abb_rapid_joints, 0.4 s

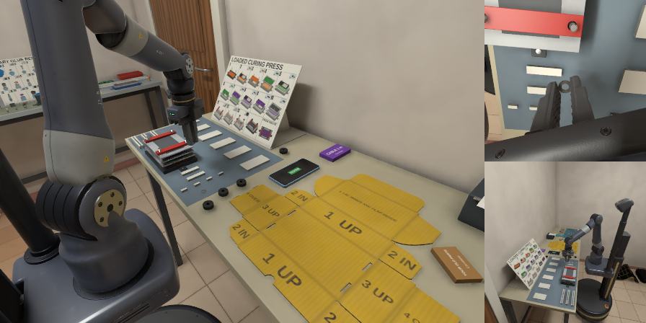R joints -35 22 97 0 62 -77, 380 221 99, 0 -1 -100, 93 38 0, 15. Torso joints 456. Base. Camera 94 -477 445, 48 71 -51, 80 -59 -7
MoveAbsJ [-34.8,22.0,96.6,-0.4,61.6,-77.2], vmax, fine, tool0;
g_MoveTo 14.6;
Set_torso [455.5];
Set_base [0.0,0.0,0.0];

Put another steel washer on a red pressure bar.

MoveAbsJ [-41.3,26.4,88.2,0.0,65.5,-70.8], vmax, fine, tool0;
g_MoveTo 4.9;
Set_base [0.0,-0.1,0.0];
